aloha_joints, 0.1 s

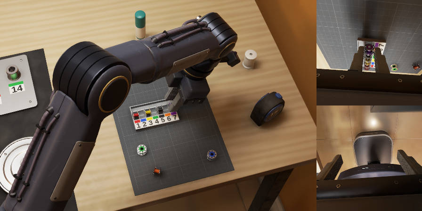R joints -45 26 -3 89 -14 79 47, 377 19 215, 0 0 -100, 0 -100 0, 110. L joints 19 41 -11 66 -21 81 -25, 459 474 40, -32 3 -95, -9 -100 0, 20. Torso joints 426. Camera 207 -69 1042, 19 47 -86, 94 -35 2
[0.338, 0.723, -0.193, 1.160, -0.361, 1.407, -0.442, 0.18, -0.788, 0.459, -0.046, 1.553, -0.239, 1.378, 0.819, 1.00, 0.426]

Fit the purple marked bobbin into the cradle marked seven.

[0.340, 0.728, -0.193, 1.165, -0.361, 1.397, -0.440, 0.16, -0.788, 0.459, -0.046, 1.552, -0.239, 1.378, 0.819, 1.00, 0.426]
